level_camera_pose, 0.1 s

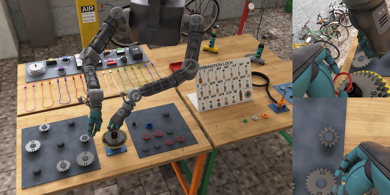R -288 1169 1044, -19 56 -81, 15 83 54, 14, tips 15 32 124, 24 62 125, 6 61 125, -10 40 66. L -154 1155 1066, -17 97 -15, 59 22 78, 23, tips 16 -20 107, 17 -72 108, 6 -45 63, -10 -43 56. Base. Camera 1303, 1 65 76, 100 -2 0
R428792511481556419515583554014t500500500i500500500m500500500r500500500 L461789517483597485559522578023t500500500i500500500m500500500r500500500 B500500500

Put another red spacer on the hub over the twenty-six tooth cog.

R418793505481541411509591540014 L461795516483597485559522578008t500493498i501508497
